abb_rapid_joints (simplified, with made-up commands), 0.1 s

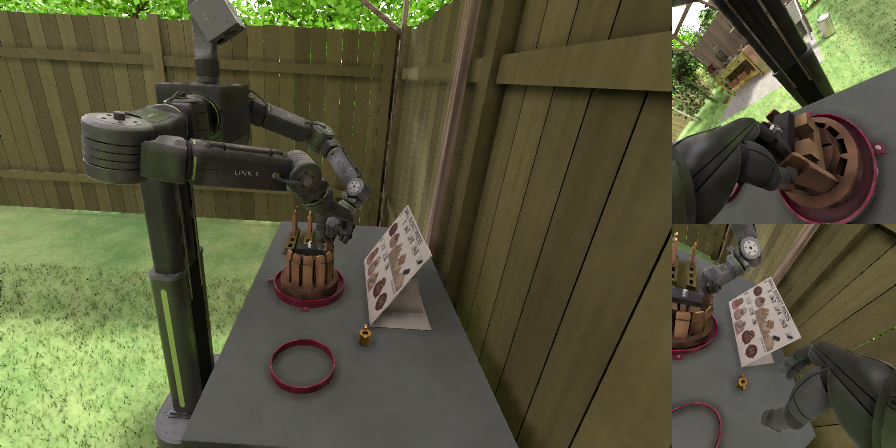R joints 93 90 -104 119 95 -44 -16, 433 -331 369, 0 1 -100, 76 65 1, 50, tips 13 8 105, 20 70 105, 5 71 105, -8 33 55, -17 32 50. L joints 70 24 -106 76 115 -71 -109, 415 71 181, 1 1 -100, 88 48 1, 5, tips 12 -30 105, 20 -48 105, 5 -47 105, -9 -35 50, -18 -35 45. Torso joints 923. Base. Camera 450 -1044 715, -1 92 -39, 100 4 5
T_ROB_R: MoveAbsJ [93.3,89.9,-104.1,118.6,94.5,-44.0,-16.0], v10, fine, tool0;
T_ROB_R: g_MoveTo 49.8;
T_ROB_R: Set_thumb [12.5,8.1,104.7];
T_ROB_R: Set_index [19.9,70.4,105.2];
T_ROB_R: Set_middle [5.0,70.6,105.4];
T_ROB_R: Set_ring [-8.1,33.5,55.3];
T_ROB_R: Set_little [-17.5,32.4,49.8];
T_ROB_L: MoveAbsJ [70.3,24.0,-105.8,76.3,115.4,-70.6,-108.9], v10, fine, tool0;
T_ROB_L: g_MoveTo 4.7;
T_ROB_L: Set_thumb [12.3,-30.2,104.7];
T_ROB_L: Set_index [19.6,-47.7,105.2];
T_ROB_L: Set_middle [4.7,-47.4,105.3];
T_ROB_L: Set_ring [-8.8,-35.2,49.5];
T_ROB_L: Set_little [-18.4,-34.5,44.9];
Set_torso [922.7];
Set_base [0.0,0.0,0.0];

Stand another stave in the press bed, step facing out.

T_ROB_R: g_MoveTo 49.6;
T_ROB_R: Set_thumb [12.5,8.3,104.7];
T_ROB_R: Set_index [19.9,70.6,105.2];
T_ROB_R: Set_middle [4.9,70.4,105.4];
T_ROB_R: Set_ring [-8.1,33.5,55.5];
T_ROB_R: Set_little [-18.1,32.4,49.2];
T_ROB_L: MoveAbsJ [69.9,23.8,-105.7,75.9,115.2,-70.4,-109.1], v30, fine, tool0;
T_ROB_L: g_MoveTo 0.0;
T_ROB_L: Set_thumb [12.7,-36.3,102.8];
T_ROB_L: Set_index [19.0,-44.6,104.2];
T_ROB_L: Set_middle [5.1,-44.9,104.0];
T_ROB_L: Set_ring [-9.0,-35.4,49.4];
T_ROB_L: Set_little [-18.1,-34.5,44.8];
